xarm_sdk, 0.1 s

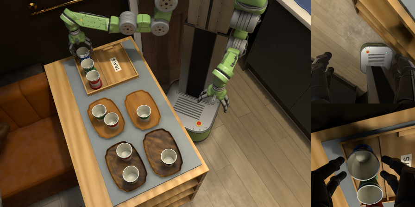R 309 -652 906, -1 -1 -100, -63 78 0, 77, tips 18 -47 147, 18 46 147, -18 46 147, -18 -46 147. L 337 193 896, 0 0 -100, 0 -100 0, 126, tips 18 74 147, 18 -74 147, -18 -74 147, -18 74 147. Base. Camera 1089 238 2048, -46 -24 -85, -42 91 -2
right.set_servo_cartesian([309.0, -652.4, 906.3, -180.0, -0.7, -141.0])
right.set_gripper_position(519)
right.move_thumb(18.5, -46.6, 147.0)
right.move_index(18.4, 46.4, 146.8)
right.move_middle(-18.4, 46.4, 146.8)
right.move_ring(-18.4, -46.2, 146.8)
left.set_servo_cartesian([336.7, 192.6, 896.4, 180.0, 0.0, 0.1])
left.set_gripper_position(850)
left.move_thumb(18.4, 74.0, 146.6)
left.move_index(18.4, -74.1, 146.5)
left.move_middle(-18.4, -74.1, 146.5)
left.move_ring(-18.4, 74.1, 146.5)
base.move(0.0, 0.0, 0.0)

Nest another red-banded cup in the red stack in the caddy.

right.set_servo_cartesian([309.6, -651.5, 911.7, -180.0, -0.7, -141.0])
right.set_gripper_position(523)
right.move_thumb(18.5, -46.8, 147.0)
right.move_index(18.4, 47.2, 146.8)
right.move_middle(-18.4, 47.1, 146.7)
right.move_ring(-18.4, -46.8, 146.8)
left.set_servo_cartesian([336.8, 192.8, 896.3, 179.9, 0.0, 0.1])
base.move(0.0, 0.1, 0.0)
